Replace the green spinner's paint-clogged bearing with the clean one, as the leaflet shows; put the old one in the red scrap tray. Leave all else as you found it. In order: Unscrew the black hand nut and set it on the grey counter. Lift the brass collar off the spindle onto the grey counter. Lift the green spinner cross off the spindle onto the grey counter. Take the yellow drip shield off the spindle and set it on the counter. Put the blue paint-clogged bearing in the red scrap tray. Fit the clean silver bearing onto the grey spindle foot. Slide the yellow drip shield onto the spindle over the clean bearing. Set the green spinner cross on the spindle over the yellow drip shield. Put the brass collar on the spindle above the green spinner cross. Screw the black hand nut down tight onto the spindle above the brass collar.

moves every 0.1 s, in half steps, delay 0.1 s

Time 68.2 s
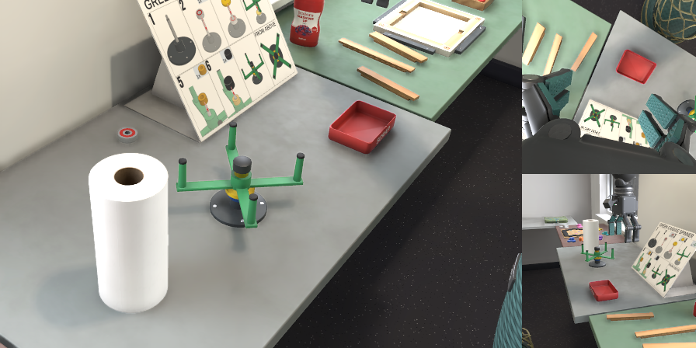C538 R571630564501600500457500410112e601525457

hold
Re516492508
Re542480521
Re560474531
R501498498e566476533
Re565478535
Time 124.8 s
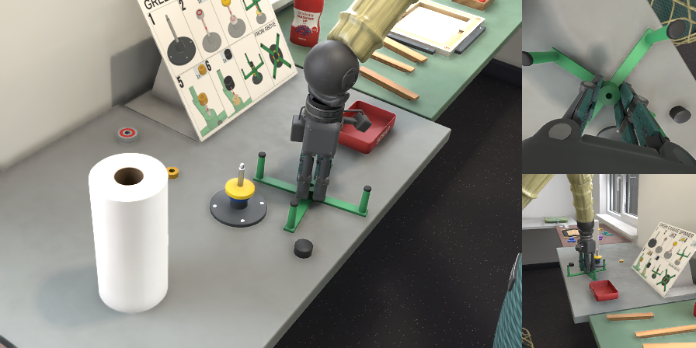C538 R538686484500600500492500400032e613553541

hold
hold
hold
hold
hold
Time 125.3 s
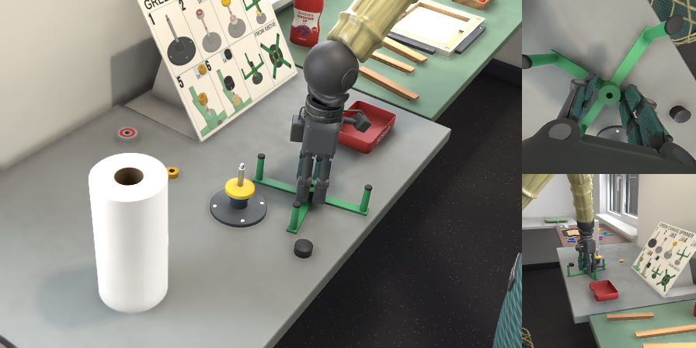C538 R538687484500600500492500400049e613553541

hold
R500480500500500500516
R496460499500498500500
R474442491500484500500
R448436481500470500500e492504501
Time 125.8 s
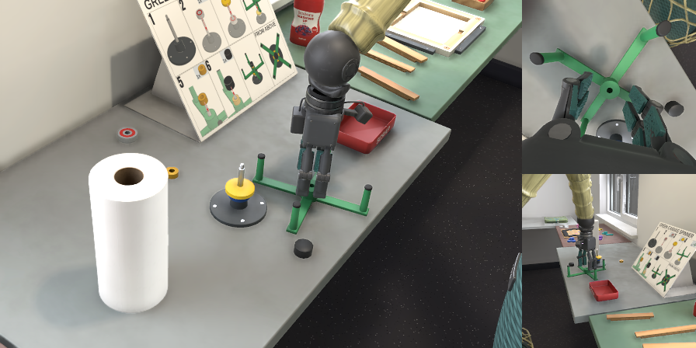C538 R538682484500600500493500400063e616552541

R428440474500460500500e470514499
R416444473500452500500e452518492
R410448470500450500500e442520489
R412454469500454500500e439520486
R425474475500464500500e443522484
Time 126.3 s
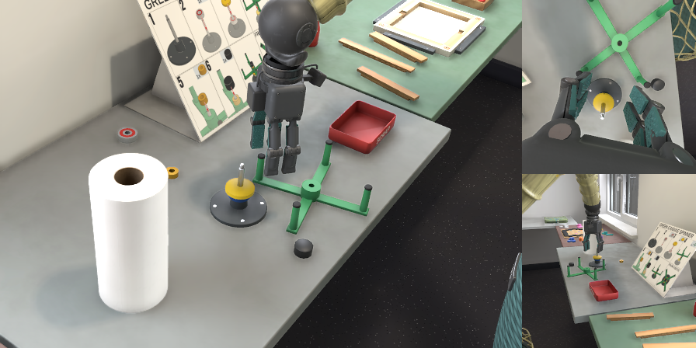C538 R516665477500600500534500406065e607555539

R443500481502474501500e452522486
R468538489500486503500
R488564495
R500570500
R502558501500500500500e478522505
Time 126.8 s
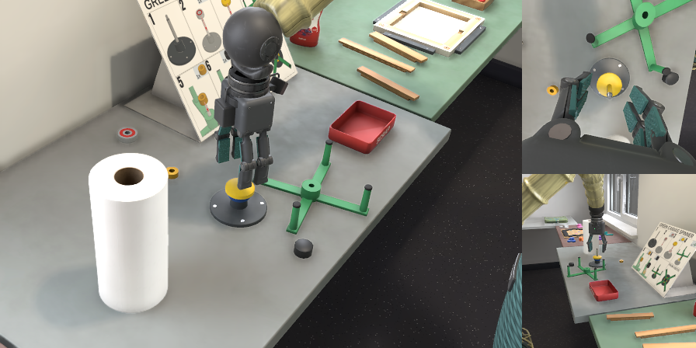C538 R506672473500600500549500413065e595561536

R501540498
R501524498
R501510498
hold
hold
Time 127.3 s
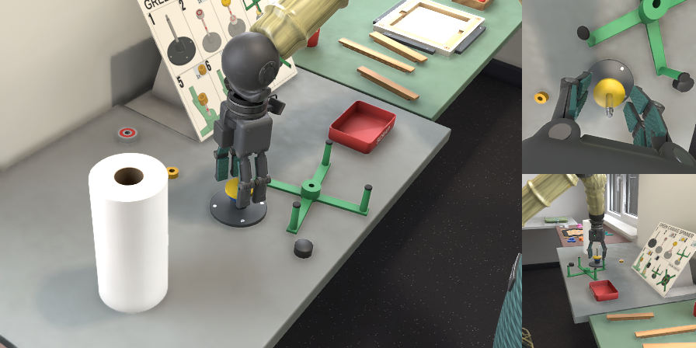C538 R506680473500600500549500413065e591564536

hold
hold
R500500500500500500478
hold
hold
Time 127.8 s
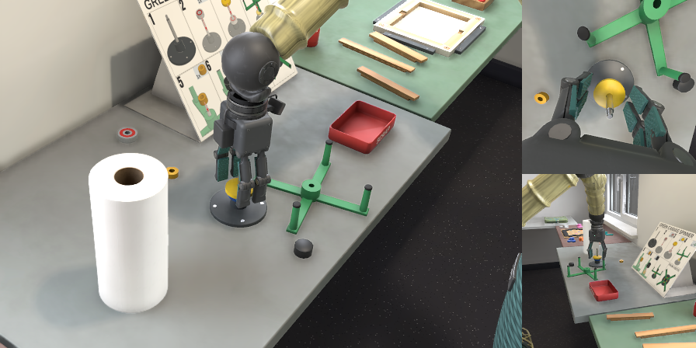C538 R506680473500600500549500413065e591564536

hold
hold
hold
R500488500500500500495
R500464500
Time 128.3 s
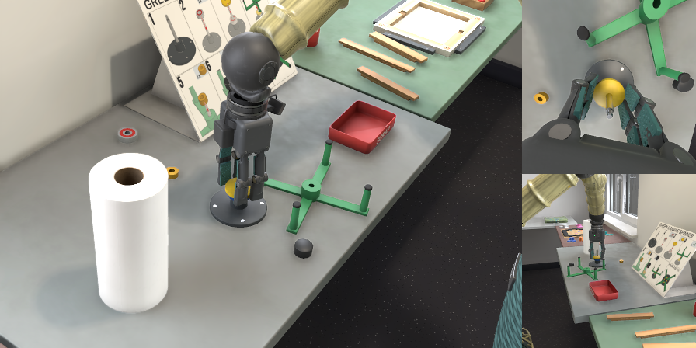C538 R506680473500600500549500413047e591564536

R500434500e526478500
R500410500e534472500
R495420491e524474493
R485454477e497484482
R472494459e467496468
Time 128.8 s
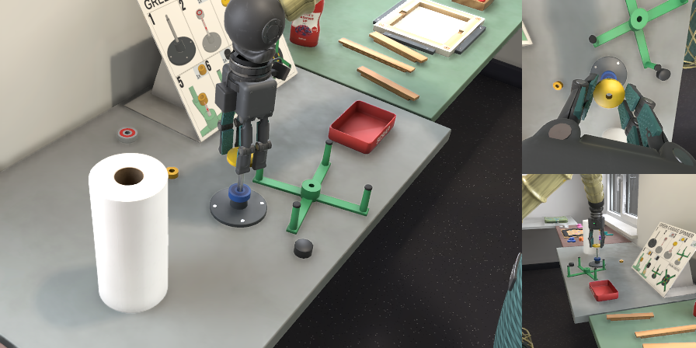C538 R506662472500600500549500413046e597559536

R462522443e445506457
R458538434e434512454
R458546434e432516454
R463556444e436524458
R468570453e441530465
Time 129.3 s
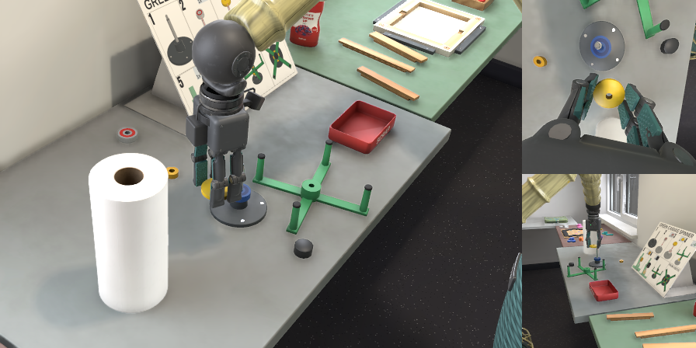C538 R495670456501600500549500413046e583560525

R478574467e449532474
R488572483e461528484
R496560492e472524493
R498544499e481520498
R500526500e490510500
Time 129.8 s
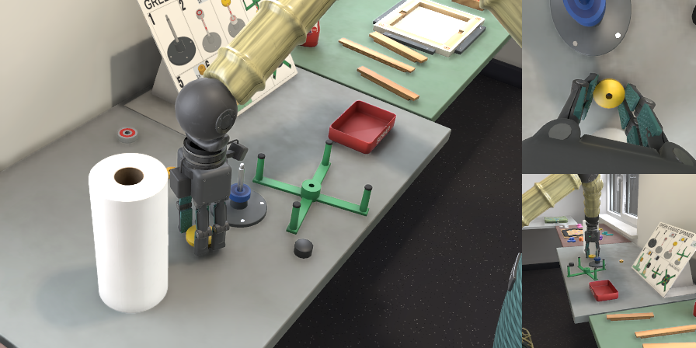C538 R492688450500600500549500413046e570568518

Re496504499
hold
hold
hold
hold
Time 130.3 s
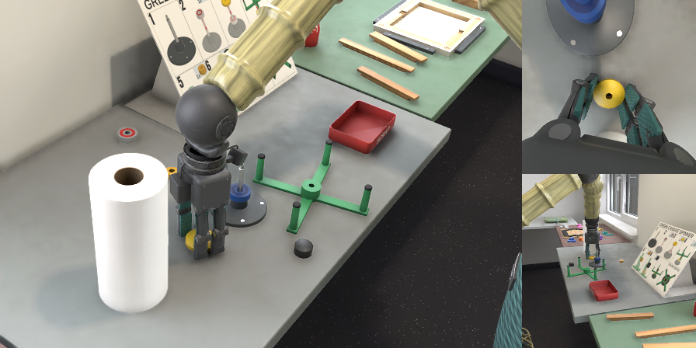C538 R491690450500600500549500413046e569569517

R500500500500500500500
hold
hold
hold
R500500500500500500519
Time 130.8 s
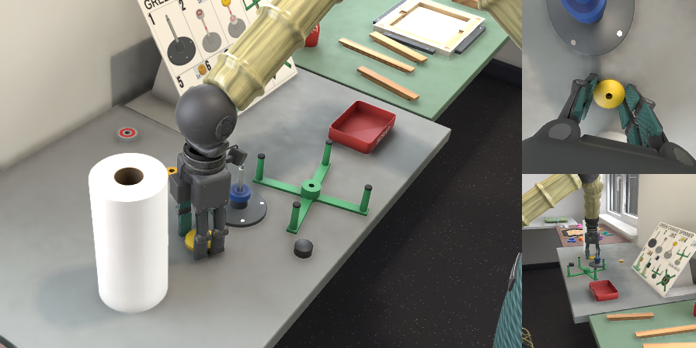C538 R491690450500600500549500413046e569569517

hold
hold
hold
hold
hold
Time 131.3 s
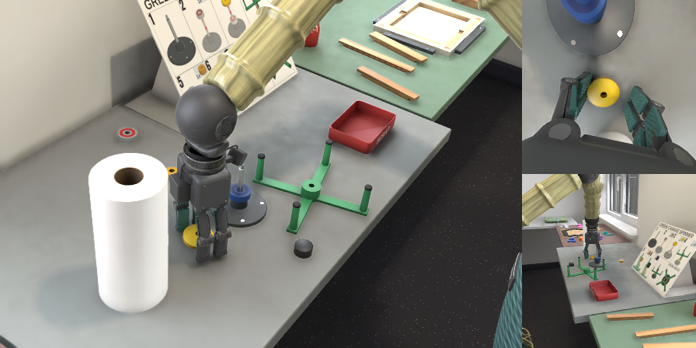C538 R491690450500600500549500413065e569569517

hold
hold
R501496498
R501490498
R501484498
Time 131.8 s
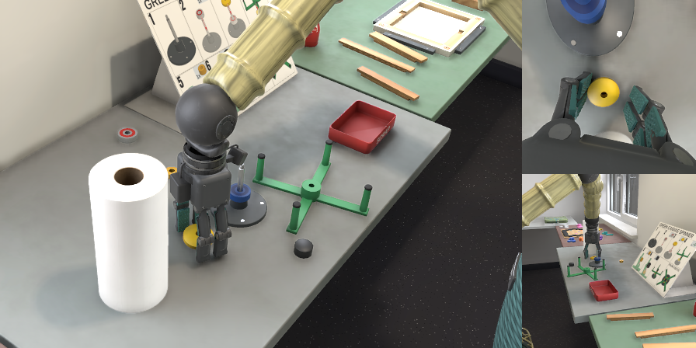C538 R492689450500600500549500413065e569569517

R500482500
R500488500
hold
hold
hold
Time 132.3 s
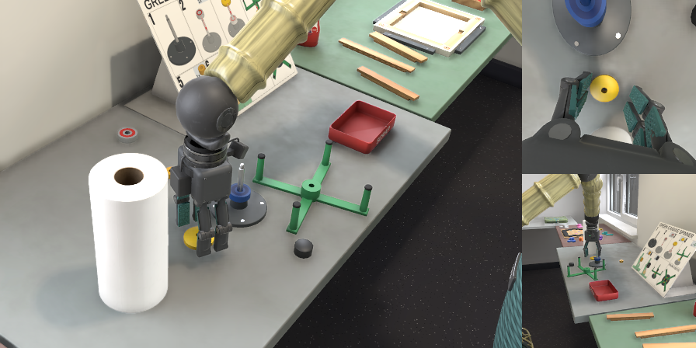C538 R492686450500600500549500413065e570567517

hold
R500496500
R502488501
R508466512
R520446526e541478529
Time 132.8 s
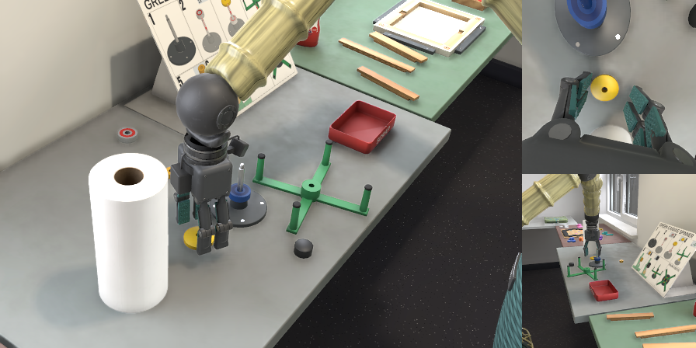C538 R492685450500600500549500413065e571567517

R532434547e560476547
R542432563
R545432568
R546438567e579480552
R538460557
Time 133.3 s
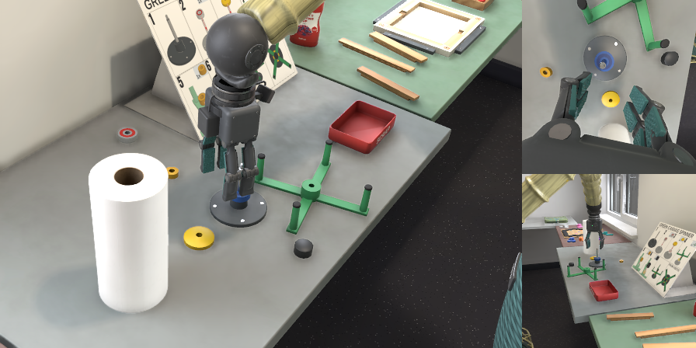C538 R501667465499600500549500413065e588559529

R527492546
R514536524
R505568507e478524508
R500578500
R500570500
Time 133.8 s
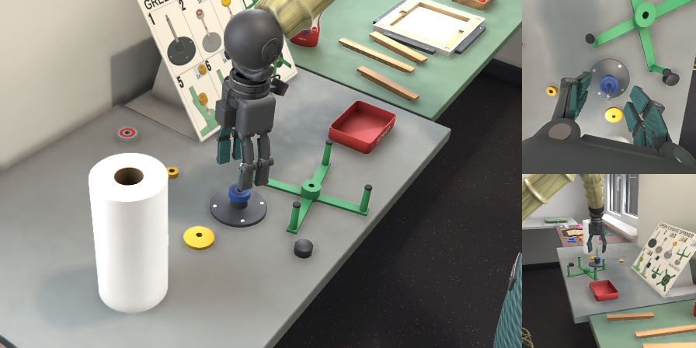C538 R506673473500600500549500413065e595561536

R501548498
R500528500
R500512500
hold
hold
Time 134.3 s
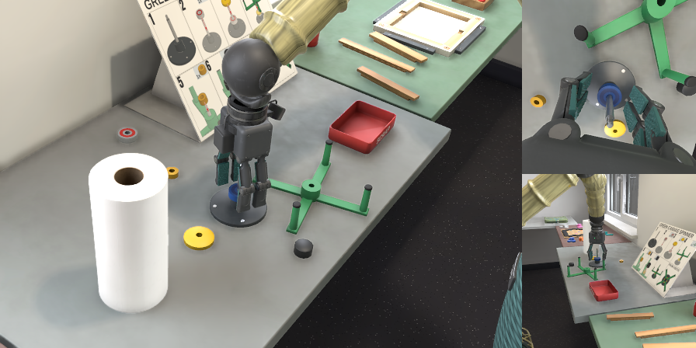C538 R506683473500600500549500413065e590564536

hold
hold
R500498497
R498498496
hold
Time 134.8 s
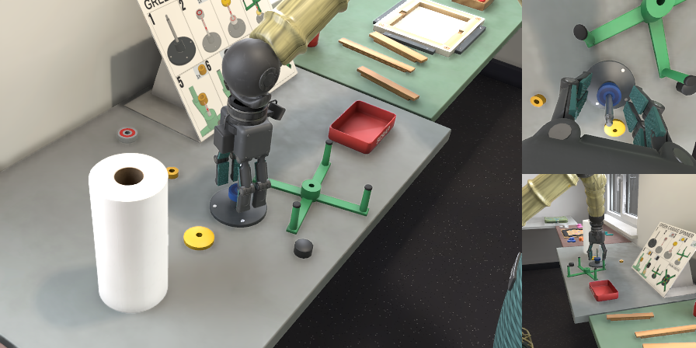C538 R506683473500600500549500413065e590564535

hold
hold
R501498498500500500460
R500500500500500500460
R500500500500500500460
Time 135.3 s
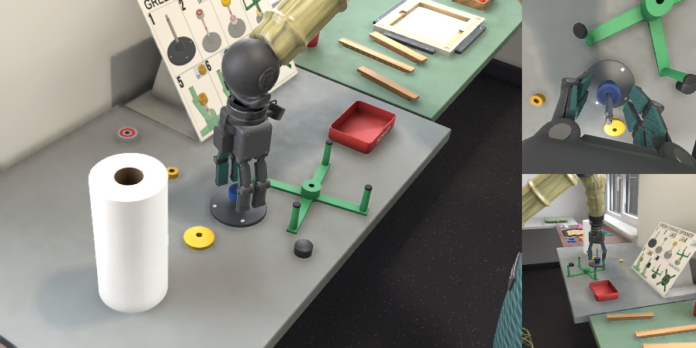C538 R506682473500600500549500413058e590564535

R500500500500500500474
hold
hold
hold
hold
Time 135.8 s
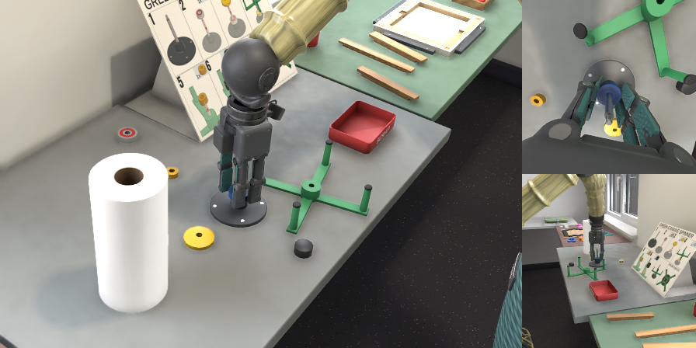C538 R506682473500600500549500413035e590564535

R500494500e503504505
R500486500
R500478500
R501470498
R500460497
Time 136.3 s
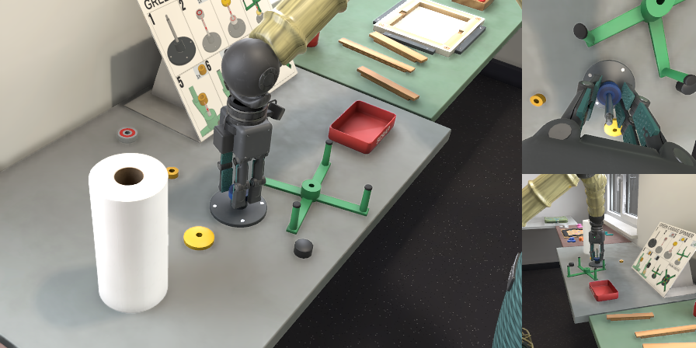C538 R506682473500600500549500413035e590564536

R500452497
R500442497
R501436498
R500398500e532478503
R501394498e533480504
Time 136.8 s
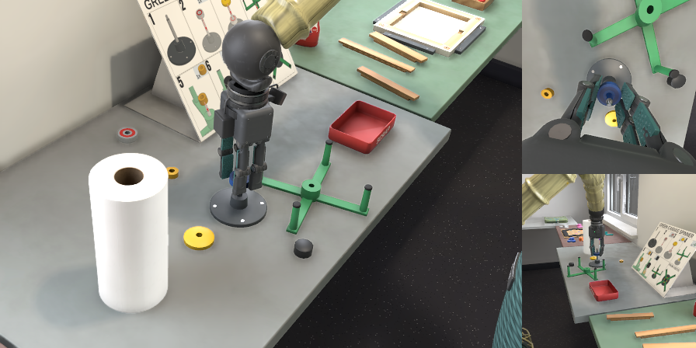C538 R506672473500600500549500413035e593561535

R511434509498504499500e533482504
R530468527498512499500
R549496548500520500500
R564514560500528500500e567496535
R571522568501532498500e575500541
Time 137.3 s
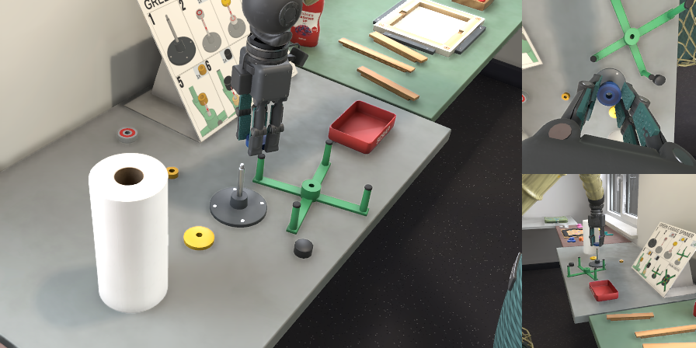C538 R514660480499600500539500408035e606555539

R572520572500534497500
R574516571500538497500
R574516571501538498500e584500530
R574516571501538498500e585506531
R574516571501540498500e585508529
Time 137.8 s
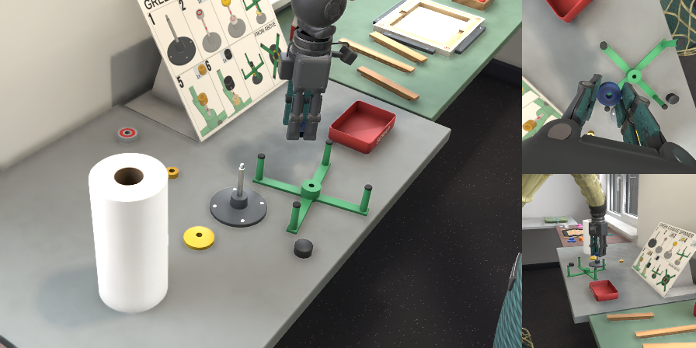C538 R533665500500600500506500400035e628556550

R574516571501540498500e586508524
R571516571501540498500e587512523
R571518571501538498500e589516521
R572518572501536498500e590520520
R574516571501536498500e591524518
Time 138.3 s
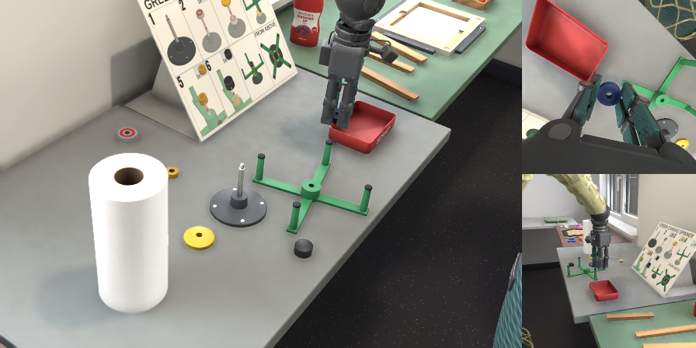C538 R552670520499600499470499405035e652560558

R574518571501534498500e590528517
R563526562501530498500e574528514
R549532548503522497500e548524511
R528530528503514497500
R511520512
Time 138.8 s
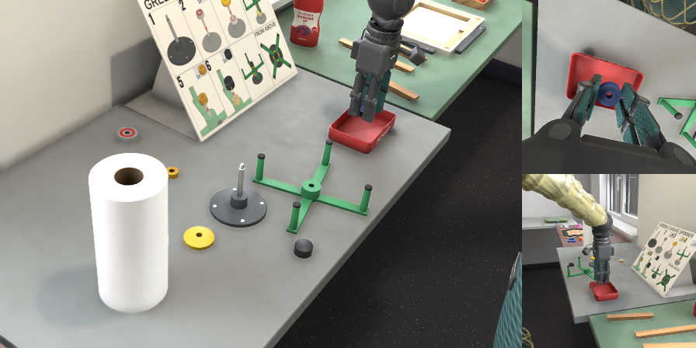C538 R568677536500600499446499416035e674568563

hold
R500502500
hold
hold
hold
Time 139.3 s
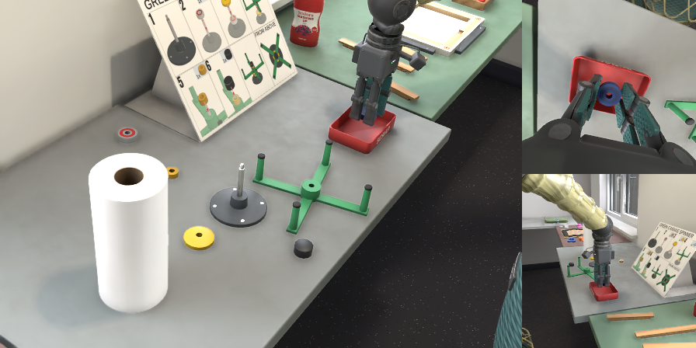C538 R569679537500600500444500417035e674569563

hold
hold
R500516497
R500534497
R500540500e484512510
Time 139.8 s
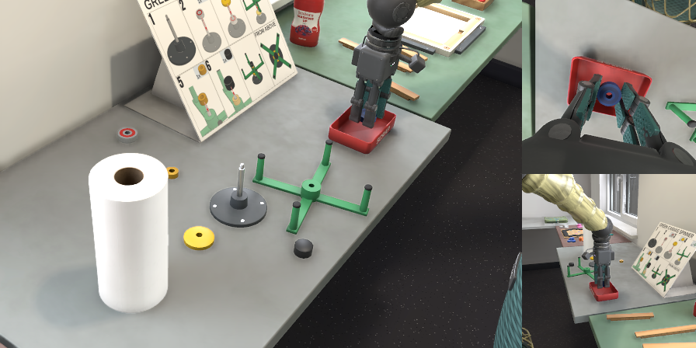C538 R569681537500600500444500417035e673569564

R499536502e487514510
R500528500e488510508
R498518499
hold
hold
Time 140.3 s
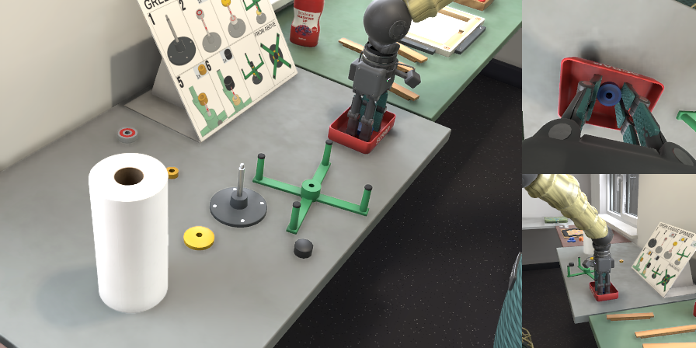C538 R569688537500600500444500417035e669570565

hold
hold
hold
R500500500500500500500
hold
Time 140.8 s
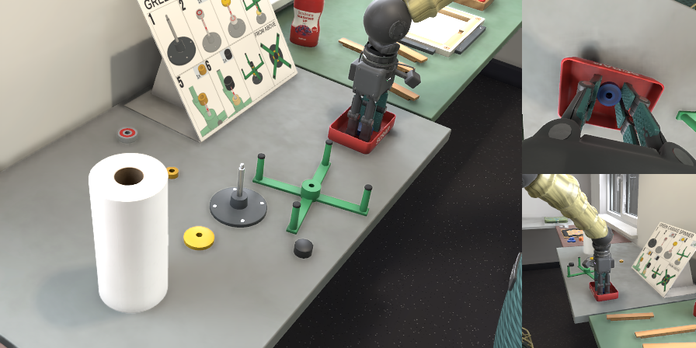C538 R569688537500600500444500417035e669570565

hold
hold
hold
hold
hold
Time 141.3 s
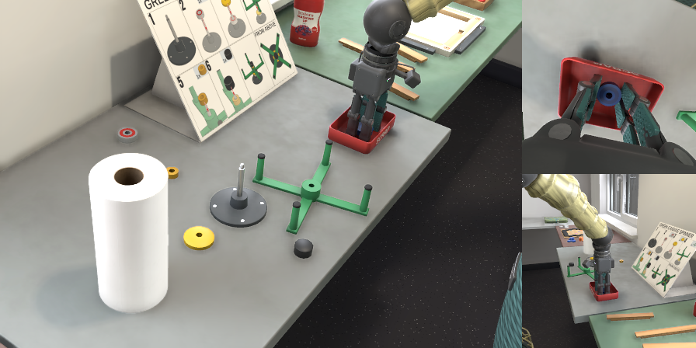C538 R569688537500600500444500417035e669570565

hold
R500500500500500500518
hold
hold
hold
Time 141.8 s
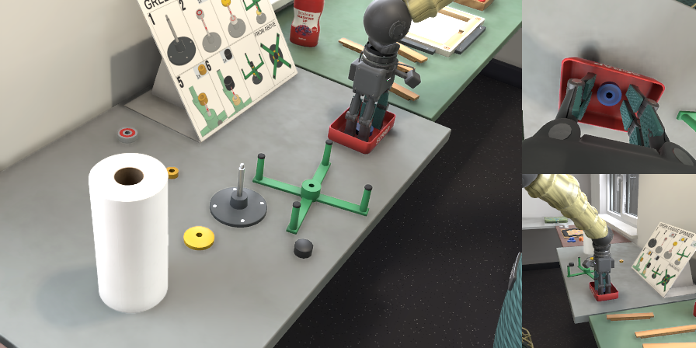C538 R569688537500600500444500417053e669570565

hold
hold
hold
hold
R500474497
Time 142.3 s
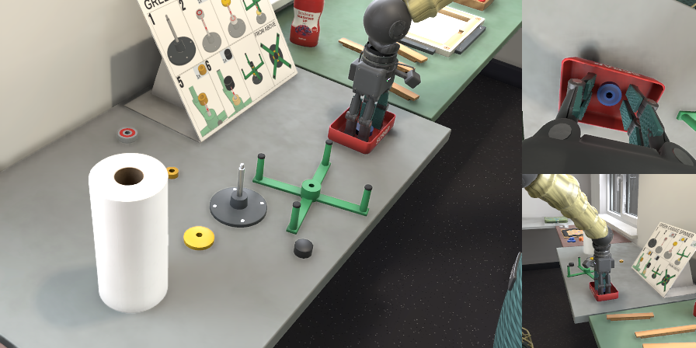C538 R569688537500600500444500417053e669570565

R495450496
R473446486e492480488
R443460474
R417480466
R402490458e388468478
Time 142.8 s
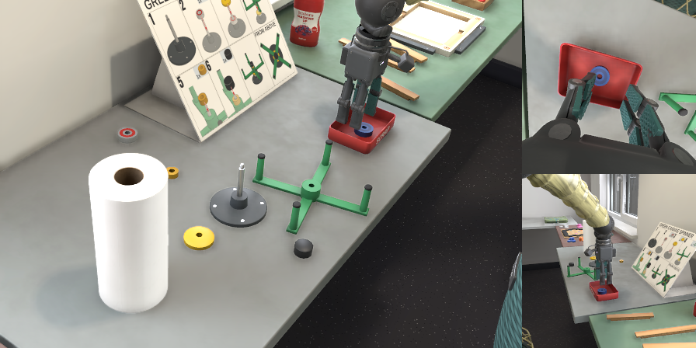C538 R561678533500600501444501417053e666566562

R398496455e383478479
R396498456
R396498456
R396498456e396496472
R396498456
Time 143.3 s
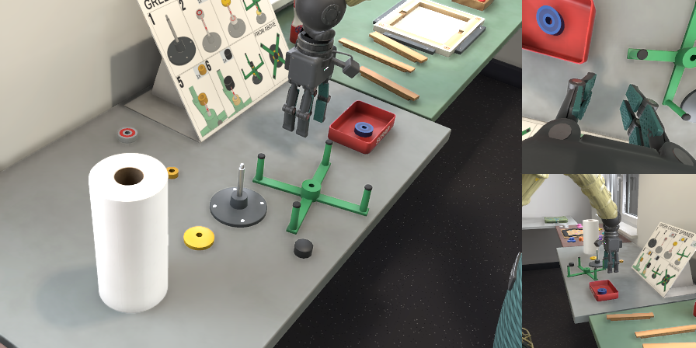C538 R533677521501600501444501417053e634558554

R398500457
R396498456499498502500e406508467
R396498456e407514468
R395500458e410514462
R395498458500500503500e412518459
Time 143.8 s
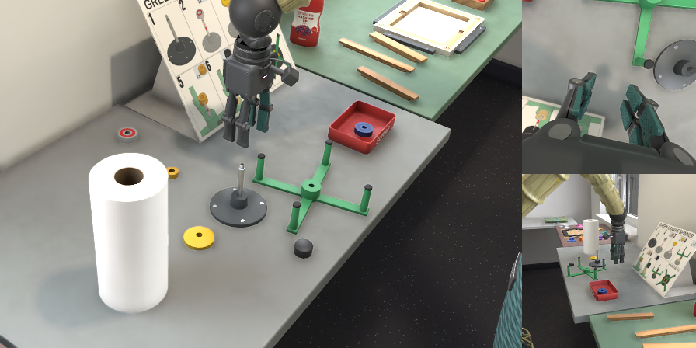C538 R505677508501600500445501416053e607560544

R394496465e415524461
R393498479e418530464
R392500502e426538470
R394498525500498503500e432546478
R403498549e444550490
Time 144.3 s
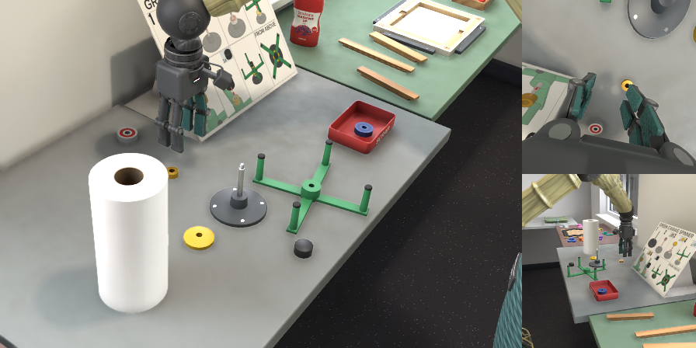C538 R477676503501600500445500416053e584567533

R410500568e450552495
R419502576e454554496
R428506572e457554496
R450516552
R472522531
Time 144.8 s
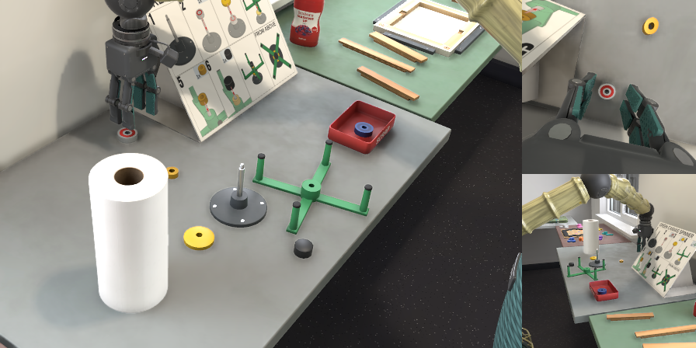C538 R454677519501600499446500416053e569582530

R489518517
R496510507
R500504503
hold
hold
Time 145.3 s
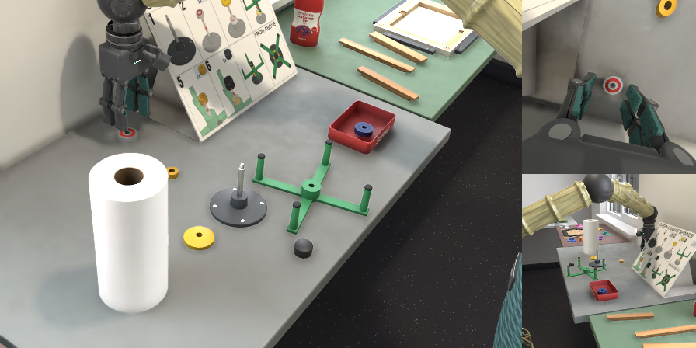C538 R452681522500600500446500416053e566586530

R500500500
hold
hold
hold
R500520490
